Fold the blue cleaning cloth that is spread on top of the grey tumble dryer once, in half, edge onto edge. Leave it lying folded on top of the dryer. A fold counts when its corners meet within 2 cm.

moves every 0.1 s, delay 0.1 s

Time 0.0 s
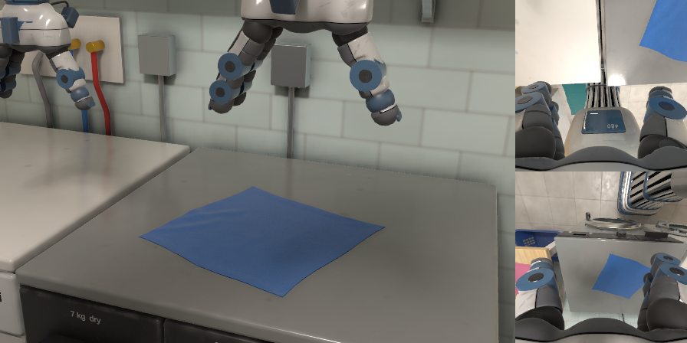C520 R512532384500600500406500534115t500428616i515570617m485570617e465439337 L429548456500600500594500466114t500572616i515429617m485429617e385449409

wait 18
R500500500500501500500 L501500500500501500500i500501500m500501500
R499504504500508500500t500505500i500494500m500494500 L504503500500508500500t500495500i500506500m500506500
R499509509500516500500t500511500i500488500m500488500 L508506499500515500500t500488500i500512500m500512500
R499513513500519500500t500511500i500489500m500489500 L512508500500519500500t500488500i500511500m500511500
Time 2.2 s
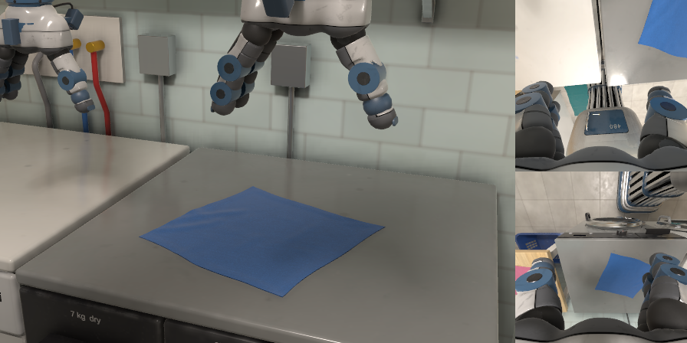C520 R512533385500600500409500542113t500431617i515567618m485567618e465439337 L430549455500600500591500458113t500569616i515433618m485433618e386450410

R499515515500519500500t500510499i500490499m500490499 L515509500500520500500t500490499i500511499m500511499
R499517516500519500500t500510499i500490499m500490499 L516511500500519500500t500490499i500511499m500511499
R499518517500519500500t500511500i500489500m500489500 L517511500500518500500t500489500i500511500m500511500
R498519517500519500500t500511499i500488498m500488498 L517512499500519500500t500488498i500512497m500512497
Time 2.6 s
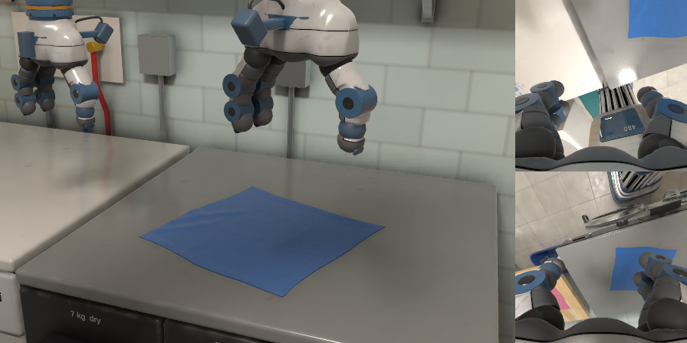C520 R512539391500600500423500564090t500443616i515555618m485555618e470441343 L435553455500600500577500436089t500557616i515446617m485446617e389453413

R498519516500519500500t500512497i500488496m500488496 L517512499500519499500t500488496i500512495m500512495
R499519516500518500500t500512494i500488493m500488493 L516513500500519499500t500488494i500513493m500513493
R499519515500519500500t500512492i500488493m500488493 L516513500500519500500t500487493i500513494m500513494
R499520515500519499500t500511494i500488495m500488495 L516513499500519500500t500488495i500512496m500512496
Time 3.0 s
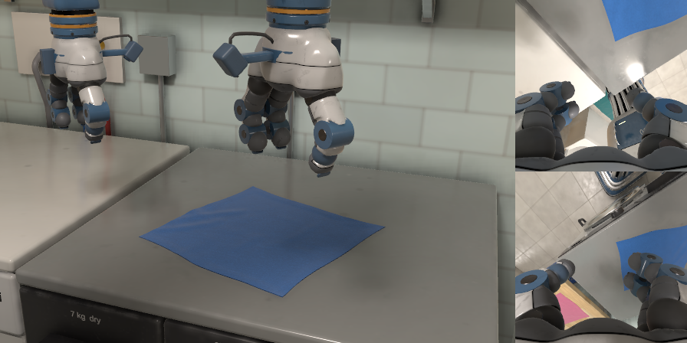C520 R512548399500600499447500585059t500458612i515539613m485539613e475444351 L444559455500600500552500415057t500541612i515462612m485462612e393459417

R498520515500519499500t500505499i500499500m500499500 L516513499500519500500t500499500i500501500m500501500
R498520514500519500500t500503499i500498499m500498499 L515514500500519500500t500495497i500505498m500505498
R499520513500519500500t500503499i500497499m500497499 L514515500500518500500t500497499i500502500m500502500
R499521513500519500500t500503498i500498498m500498498 L514515499500518500500t500493497i500505498m500505498
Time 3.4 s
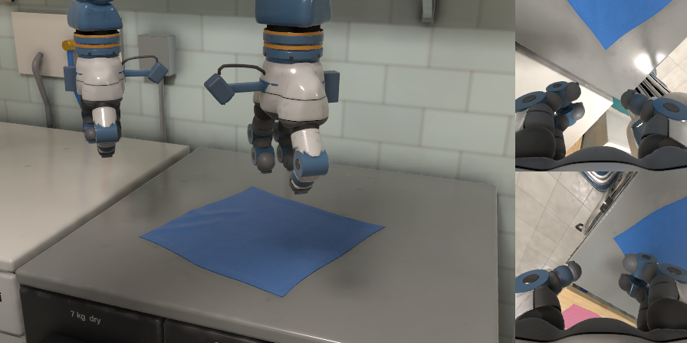C520 R511558405500600499474501597046t500465609i515533610m485533610e479448360 L451565455499600500526500403043t500534608i515469610m485469610e398465420

R499522513500519500500t500509496i500493498m500493498 L514515499500519499500t500498500i500502500m500502500
R499522512500519500500t500502500i500499500m500499500 L514515499500519499500t500497499i500503499m500503499
R498522512500518500500t500504498i500496499m500496499 L513516500500519500500t500494497i500505498m500505498
R498522511500518499500t500499502i500499501m500499501 L513516499500519500500t500500501i500500501m500500501
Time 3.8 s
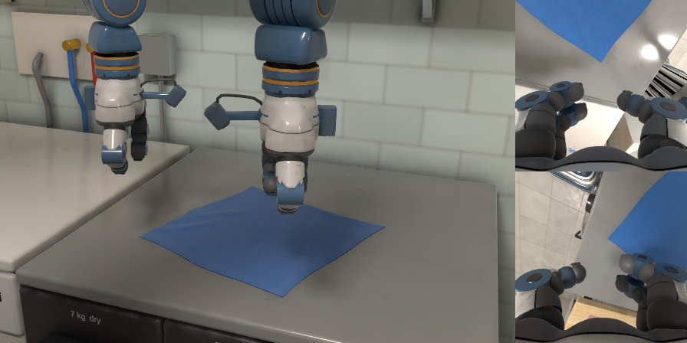C520 R511567411499600499503501600036t500471607i515529609m485529609e482454369 L457572455500600499497499400035t500530607i515472609m485472609e402472423

R499522511500519499500t500502500i500498500m500498500 L513516499499519500500i500499501m500499501
R499522511501519500500t500499501i500500501m500500501 L512516500500519500500
R499522510501519500500 L512516500500518499500
R499520509500519500500 L512515499500518499500
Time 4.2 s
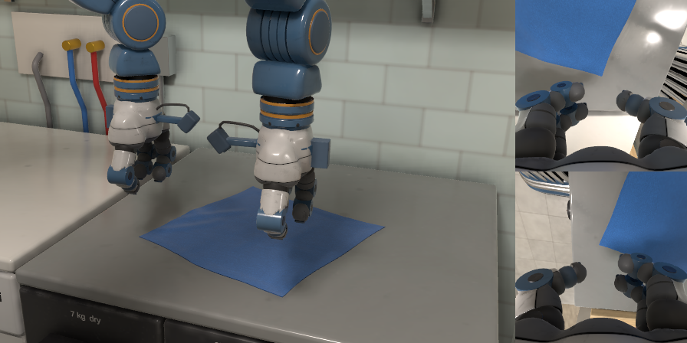C520 R510577416499600499531501595034t500471607i515528609m485528609e484460378 L462579455499600499468499405035t500530608i515472609m485472609e406481425

R499518509500519500500 L510514499500519500500
R499516507500519500500 L508512500500519500500
R499512506500517500500 L507509500500518500500
R500506503500510500500 L503504499500511500500
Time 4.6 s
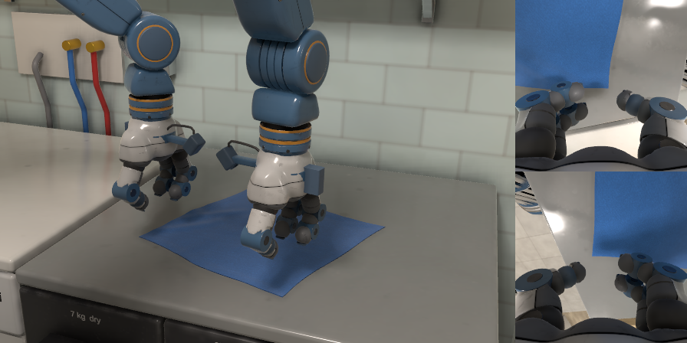C520 R510585420499600499557502582036t500470607i515529609m485529609e484466386 L467585454499600499443499418035t500530608i515472609m485472609e408488427

L500501499
hold
hold
R498510499 L499510499
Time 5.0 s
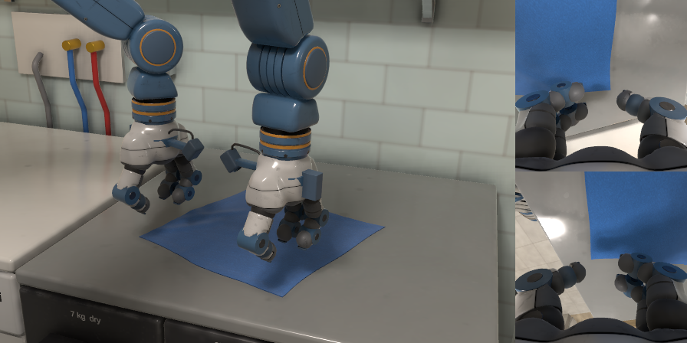C520 R510586421499600499562501579036t500470607i515529609m485529609e484467388 L467586454499600499438499422035t500530608i515472609m485472609e409490427

R496521499 L498521498
R496524499 L498524499
R498521500 L498521499
R498516499 L498516499
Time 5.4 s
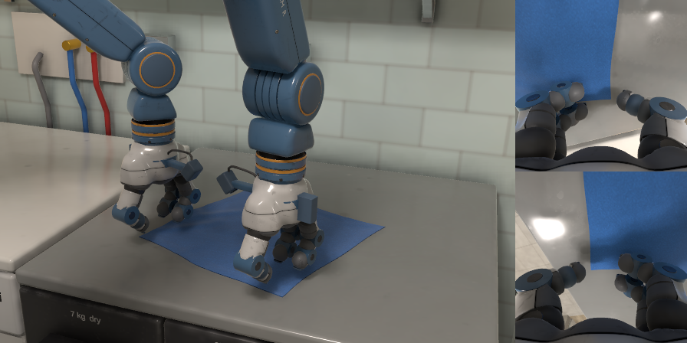C520 R509594420499600499562502579036t500470607i515529609m485529609e485472391 L467594454499600499438498421035t500530608i515472609m485472609e410494428

R499512499 L499512499
R500508499 L500509499
R500506500 L500507500
R500506500
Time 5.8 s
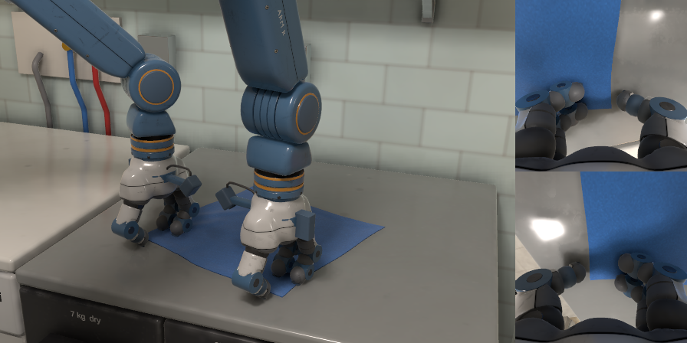C520 R509599420499600499562501579035t500471607i515528609m485528609e487476393 L466599454499600499438498421035t500530608i515472609m485472609e411498428

R500505500500501500500t500499501
hold
Rt500499502 L500505500m500499500
Rt500501501i500498500m500498500 Lt500498501i500503500m500502500
Rt500503501i500495500m500496500 Lt500496501i500505500m500505500
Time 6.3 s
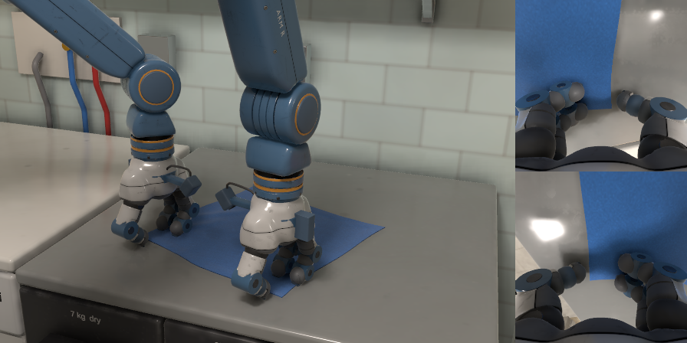C520 R509599420499600499562501578035t500471607i515528609m485528609e487476393 L466599454499600499438498421035t500530607i515472609m485472609e411498428

Rt500503501m500496500
Rt500503501i500495500m500496500 Lt500496500i500505500m500505500
Rt500503501i500495500m500496500 Lt500496500i500505500m500505500
Rt500504501i500496500m500496501 Lt500496500i500505500m500505500
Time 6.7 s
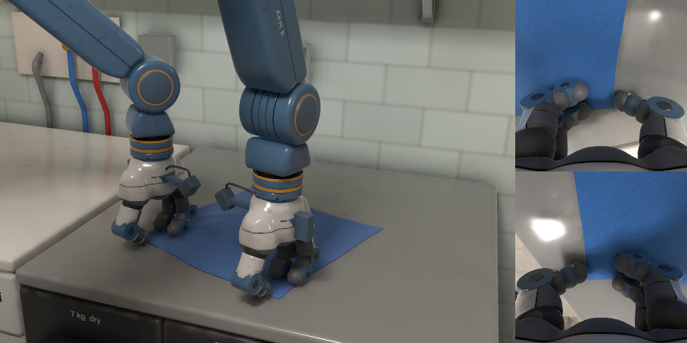C520 R508599420499600499562502578028t500473607i515524609m485524609e487476393 L466599453499600499438498421028t500527607i515476609m485476609e411498428

Ri500496500m500496501 Lt500496501i500505500m500504500
Rt500503501i500496500m500496500 Lt500496501i500505500m500504500
Rt500503501i500496500m500496500 Lt500496501i500505500m500504500
Rt500504501i500496500m500496500 L501504501t500496501i500505500m500504501
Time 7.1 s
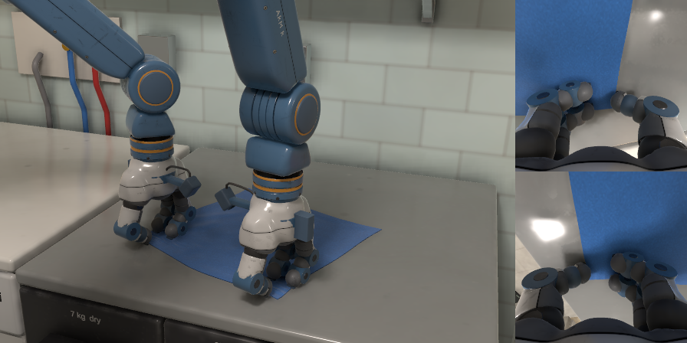C520 R509599420499600499562501578020t500477607i515519609m485520609e487476393 L466599453499600499438498421018t500522607i515482609m485481609e411498428

Ri500496501m500496501 Lt500496501i500505501m500504501
Rt500503501i500496501m500496501 Lt500496501i500506503m500504501
Rt500503501i500495502m500496501 Lt500496501i500506502m500506503
Rt500503501i500494503m500495503 Lt500496500i500506501m500506502
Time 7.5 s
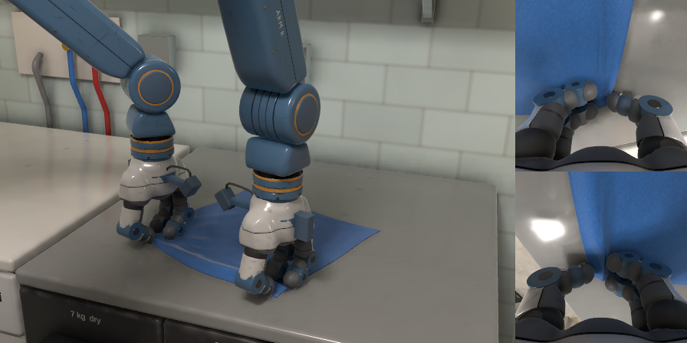C520 R509599420499600499562501578013t500480607i515516609m485516609e487476393 L466599454499600499438499421010t500518607i515486610m485485609e411498428

Rt500503501i500494502m500495503 Lt500495500i500504500m500506501
Rt500504501i500495501m500494502 Lt500495500i500503500m500504500
Rt500504501m500496501 Lt500495500
Rt500504501 Lt500495500i500503499m500502500
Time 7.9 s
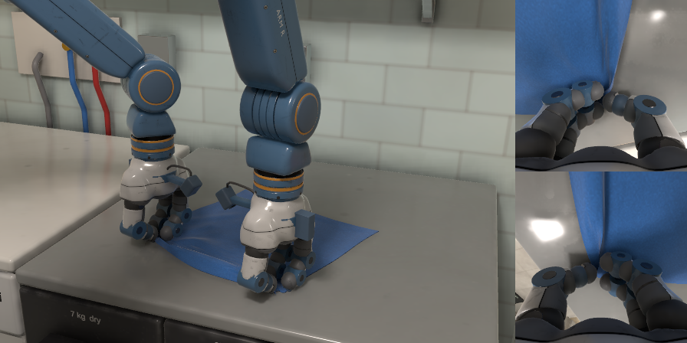C520 R509599420500600500562501578001t500484607i515507610m485508610e487476393 L467599454500600499438499421000t500513608i515494610m485493610e411498428

Rt500504500i500497499m500499500 Lt500495500
Rt500505500i500497499m500497499 Lt500501500m500503500
Lt500501500m500503499
Rt500501500i501500500m499500501 Lt500498499i500501499m500501500
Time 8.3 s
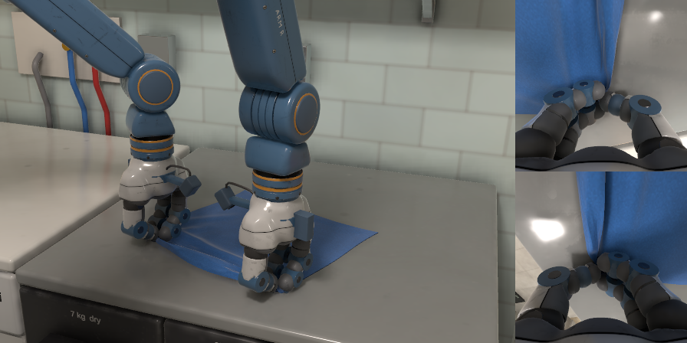C520 R509599420499600499562501578000t500489607i515505610m485505609e487476393 L466599453499600499438499421000t500510608i515495610m485494610e411498428

Rt500502499i500498499m499499500 Lt500495498i500502498m500501499
Rt500503498i500497498m499498499
hold
R501505500
L500504501
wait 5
R501504500 L500503501
R501498500 L500498501
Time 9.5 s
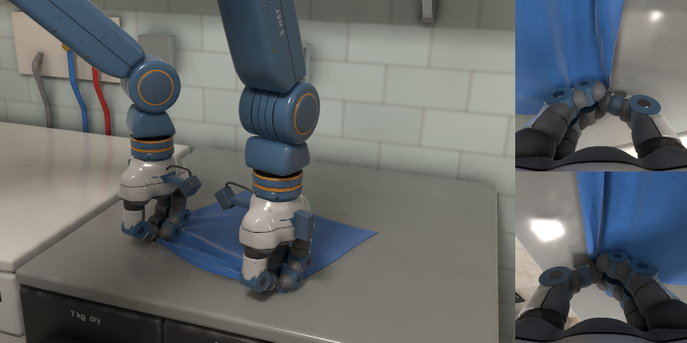C520 R509599420499600499562501578000t500489607i515504610m485505609e487476393 L466599453499600499438499421000t500509608i516495609m485495610e411498428

R501491500 L500490501
R501482499 L500481500m500502499
R499474498 L499474499
R499469499m500498499 L499469499i500503499
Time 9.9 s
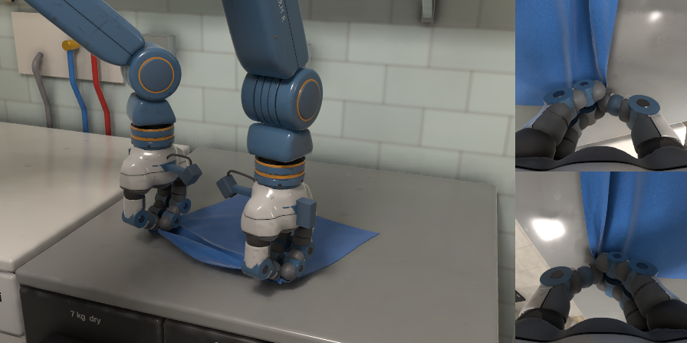C520 R509595420499600499562501578000t500490607i515504609m485504610e486473391 L467595454499600499438498421000t500508608i516495609m485494610e410495428

R500466501 L500466499
R500467500t500502499 L500467500
R500471499 L500471500t500497498m500503498
R500482499 L500482499i499503498
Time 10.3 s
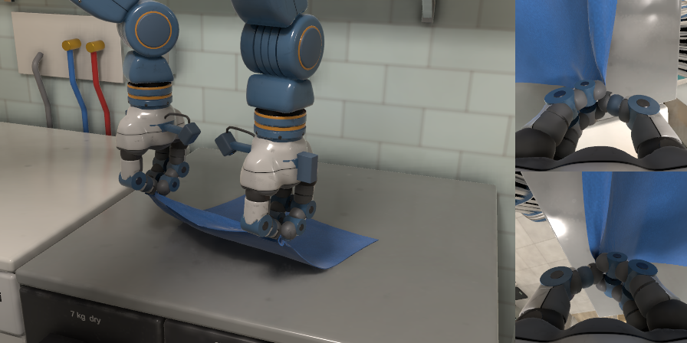C520 R509579420499600499562501578000t500491607i515504609m484504609e482463386 L466579454499600499438499421000t500508608i516496610m485495610e407485426

Rt500503498i500497498
hold
hold
Rm500498498
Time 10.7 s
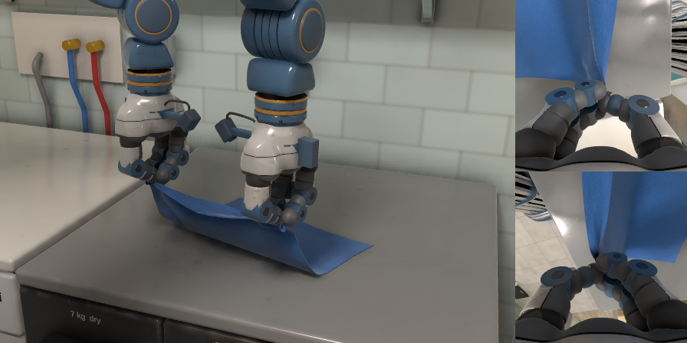C520 R509576420499600499562501578000t500491607i515503609m484504609e480460383 L467576454499600499438499421000t500508608i516496610m485495610e406483426

hold
hold
hold
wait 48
R500497499 L500497499
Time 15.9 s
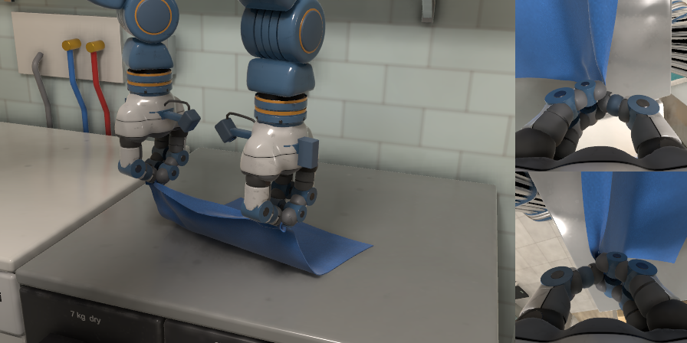C520 R509576420499600499562501578000t500491607i515503609m484503609e480461384 L466576454499600499438499421000t500508608i516496610m485495610e406483426

R499487498t500504497i500496497m500497498 L499487497t500495497i500504497m500504498
R498475495i500495496m500496497 L498475495t500494496i500505496m500504497
R497467493 L497466494
R497463493t500505497 L497462494t500494496m500505497
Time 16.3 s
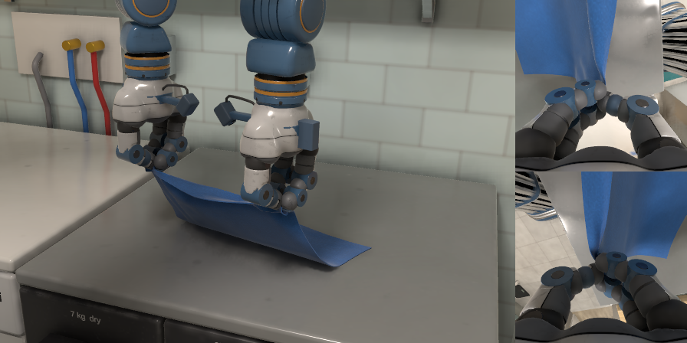C520 R509571419499600499562501578000t500491607i515503609m484503609e479457380 L466571453499600499438499421000t500507607i516497610m484496610e405479425

R498460495 L498460494i499505496
R499458496 L499459495m501505496
R499457497m501496497 L499458497t500494496
R500458499 L500458500
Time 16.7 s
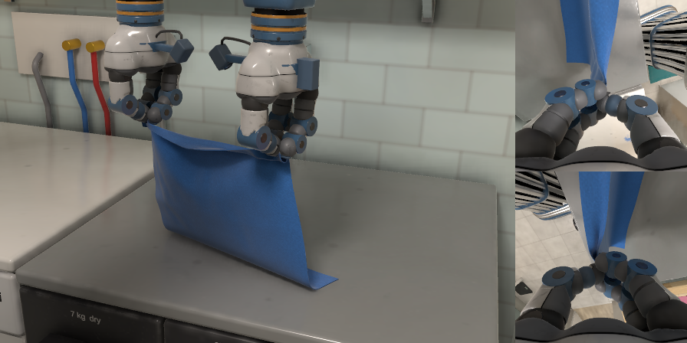C520 R508551417499600499562501578000t500492607i516503609m484503609e474448370 L465551450499600499438499421000t500506607i516497609m484496610e400470421

R507466509 L507465509
R514477519 L515477519
R520497527 L521497527m501505496
R522515529 L522515529500500500500t500502500i499498501m501498501
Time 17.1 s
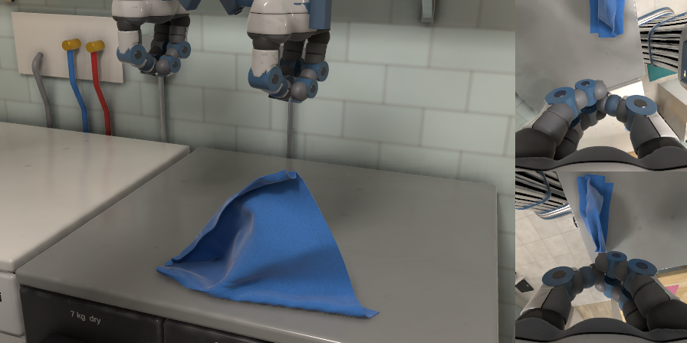C520 R511539420499600499562501578000t500492607i516503609m484503609e472446367 L468538454499600499438499421000t500506608i516497609m484496610e401469421

R520526525 L519527525502500497500i499497501
R517531522t500499501i499503502m501503502 L516532522505500494500t500502500
R515532521 L515532521507500492500
R516531522 L517531522507500491500t500500499i499500500m501500500
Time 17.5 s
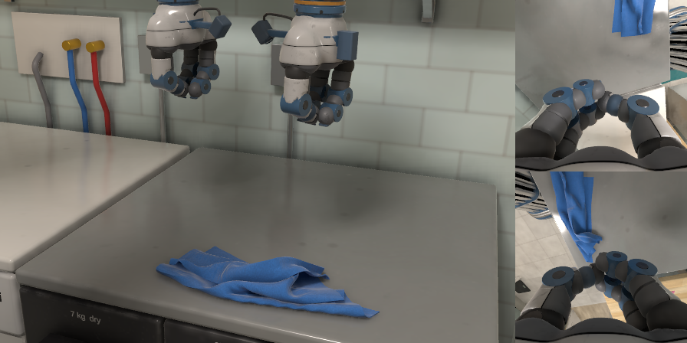C520 R520550433499600499562502578000t500492607i516504610m484504609e477456380 L478550466505600503438505422000t500508608i516495610m484495611e409485424

R518531523t500501499i500500499m501500500 L518531524507500491500
R518531523i500500499 L517531523507500491500t500499500
R514534518t500501500m501500500 L514534518507500492500
R508536510i499500500 L509536511505500495500
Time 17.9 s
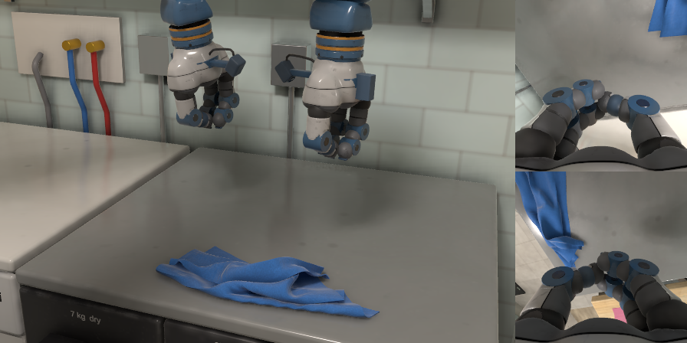C520 R528564443499600499562502578000t500492607i516505610m484505610e483470391 L485564476518598513440521423000t500508607i516495610m484495611e412496426

R499533497 L499534499500500500500
R490528487 L491528487496500505500
R486520481 L486519481494500508500
R486512482 L486513481493500509500
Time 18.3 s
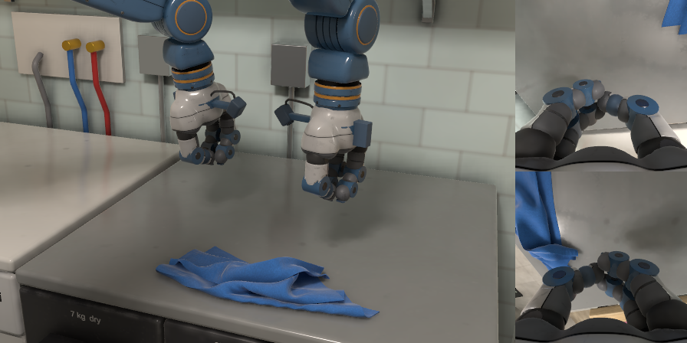C520 R527578441499600499562502578000t500492608i516505610m484505610e486478395 L484578474515598511439518423000t500507608i516494610m484495611e413504427

R492506489 L492506489
L498502496498500502500
R499499499
R499499499
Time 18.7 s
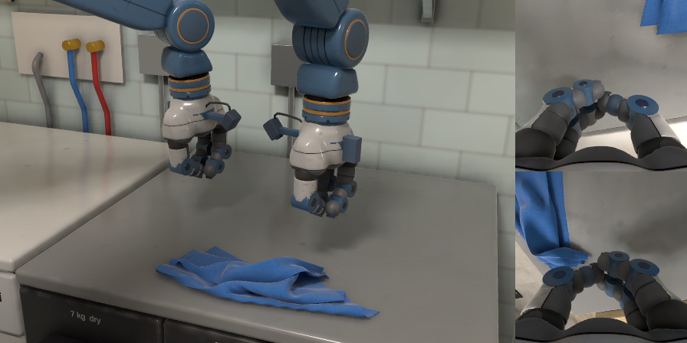C520 R524581437499600499562501578000t500492608i516505610m484505610e486476394 L481581471508600506438510422000t500507608i516494610m484495611e414506427

hold
hold
hold
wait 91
R500500498500492500500t500498500i500502500m500502500 L497500496t500502500i499498500m501498500
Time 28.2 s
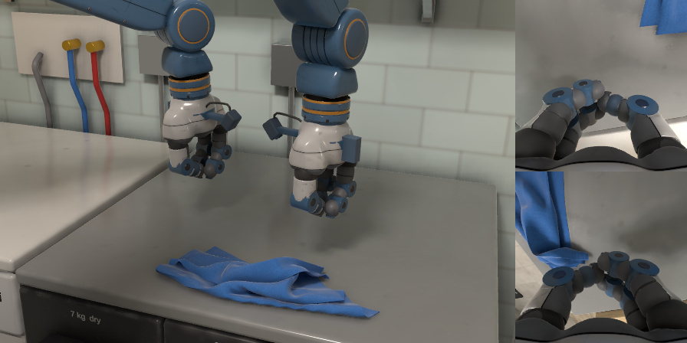C520 R524581437499600499562501578000t500492608i516505610m484505610e486475394 L481580471508600506438509422000t500507608i516494610m484495611e414507427

R499501496500484500500t500490501i500510502m500511501 L495501491499499501500t500510501i499490502m501491500
R499501493500481500500t500480501i500520501m501518501 L494500487t500516501i499481500m501482500
R499501492500481500500t500480500i499521500m501523501 L494501484499499501500t500518500i500480499m500481499
R499501492500482500500t500486499m500518499 L495501482499499501500t500512499m500485500e496484500
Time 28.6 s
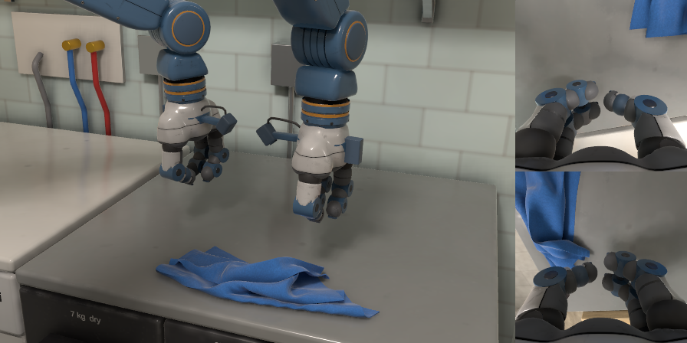C520 R523581435499600499543501590013t500480609i516516611m485515611e487475392 L479581466507600505439508421010t500517609i515484611m485485610e413501427

R498502492500482500500t500491499i500511498 L496502481499499502500t500510499i500490499m500489499
R498502492500482500500i500507499 L496502480499499502500
R498502492500482500500 L497502479499499501500m500496500
R499502492500482500500i500502500 L498502477499499501500
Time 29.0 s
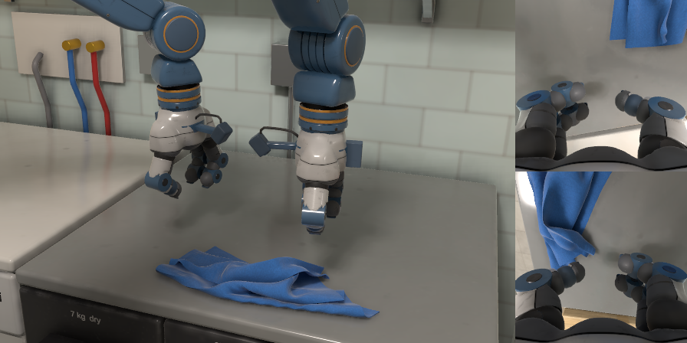C520 R523582432500600498517502599037t500469608i515529609m485529610e488474389 L477582458505600503440505420033t500529608i515473609m485473609e412495426

R498502492500482500500 L500502477499498501500
R499503492500482500500 L501503477499498502500
R498503492500482500500 L502502476499499502500
R498503492500482500500 L503503475
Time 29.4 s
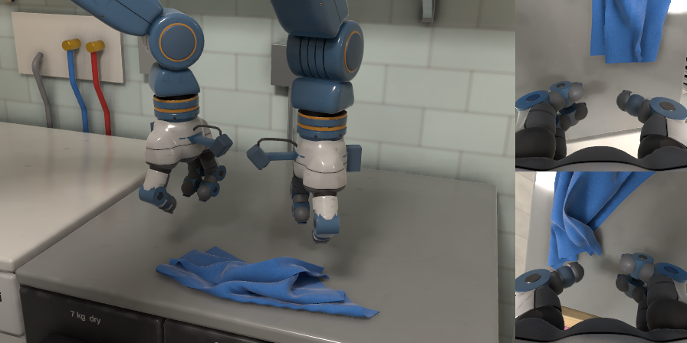C520 R522583428500600499489502599039t500468608i515530609m485530609e490473386 L477583448502600502442503419036t500530608i515472609m485472609e413491422

R498503492500482500500 L503503475498499501500
R499502493500482500500 L504503476
R499502493500482500500 L505503478499499501500
R499502494500481500500 L505502481499499501500
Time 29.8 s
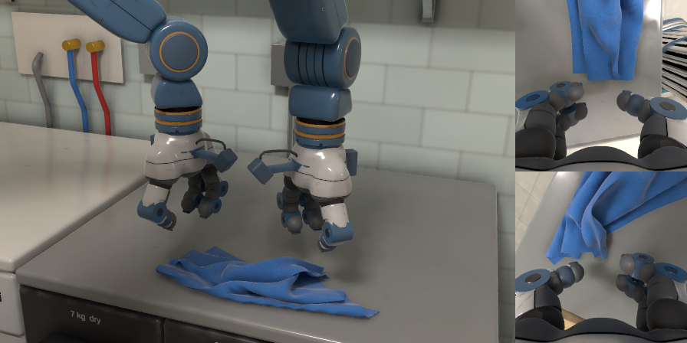C520 R521585426501600499465502594039t500468608i515530609m485530609e492473383 L478585439501600500443501418036t500530608i515472609m485472609e416489418

R499502496500483500500 L505502484499499502500
R499501498500490500500 L503501491
hold
hold
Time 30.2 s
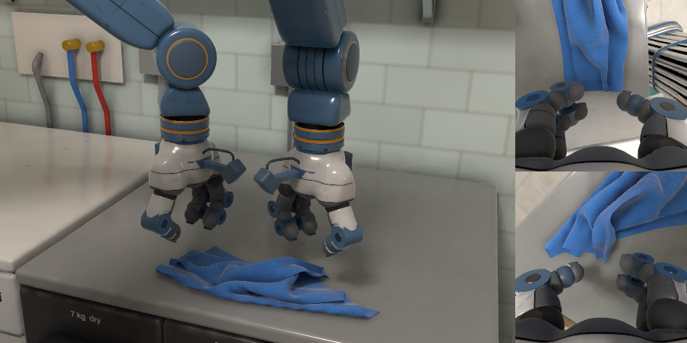C520 R521585424501600499444502583039t500468608i515530609m485530609e493473381 L480586432499600499444499417036t500530608i515472609m485472609e418489414

hold
R500509500 L500509500
R500519500 L500518500
R500521500 L500521500
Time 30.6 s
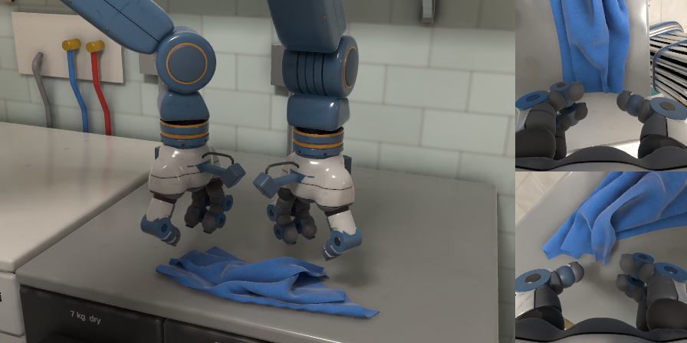C520 R521588424501600499444502583039t500468608i515530609m485530609e494474382 L480588432499600499444499417036t500530608i515472609m485472609e418490415

R500518500 L500518500
R500514500 L500515499
R500511500 L500511499
R500508500 L500508500
